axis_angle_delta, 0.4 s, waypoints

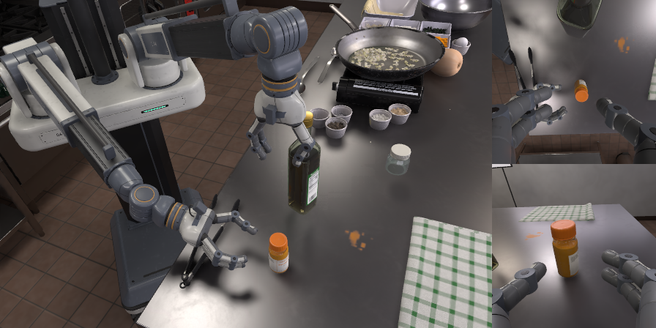R 719 205 978, 60 74 -30, 77 -63 0, 63, tips 0 -41 145, 12 40 146, -12 40 146. L 688 307 1178, 0 0 -100, 77 64 0, 51, tips 0 35 145, 12 -33 146, -12 -33 146. Camera 1187 80 1664, -70 22 -68, 36 93 -7

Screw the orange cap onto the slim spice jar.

right position: -0.2 -3.4 2.6; rotation: 0.01 0.05 -1.00 1.9; gripper: 6.5; thumb: 0.0 0.0 0.0; index: 0.0 0.1 0.0; middle: 0.0 0.1 0.0
left position: 0.0 0.0 0.0; gripper: 5.0; thumb: 0.0 0.0 0.0; index: 0.0 0.0 0.0; middle: 0.0 0.0 0.0
